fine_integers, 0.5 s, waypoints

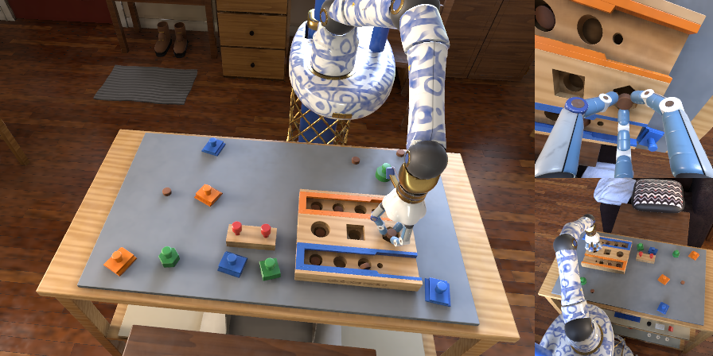R 624 147 67, 0 0 -100, 26 97 0, 21, tips 0 -18 146, 17 10 146, -16 9 146. Base. Camera 1153 -103 843, -65 -6 -76, -10 100 1
62424,14739,6687,-4111,-31124,34,2121,0,-1793,14621,1745,987,14627,-1559,866,14624,0,0,0

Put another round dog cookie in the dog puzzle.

62411,14771,6912,-4105,-31136,23,3467,0,-2543,14619,2286,1319,14627,-2189,1294,14622,-1,-4,0
